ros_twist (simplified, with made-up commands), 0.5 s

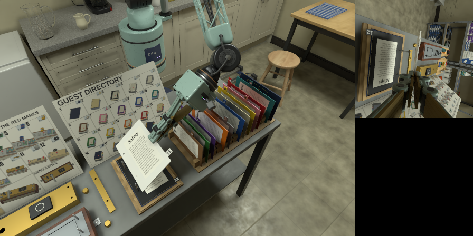R 901 -412 1044, -1 -83 -56, 0 -56 83, 2. Base. Camera 1310 -580 1618, -56 36 -74, 57 82 -4

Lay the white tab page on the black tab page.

twist: {linear: {x: 0.000, y: -0.019, z: -0.064}, angular: {x: -0.05, y: 0.00, z: -0.01}}
gripper: {position: 0.000}
cmd_vel: {linear: {x: 0.000, y: 0.000}, angular: {z: 0.000}}
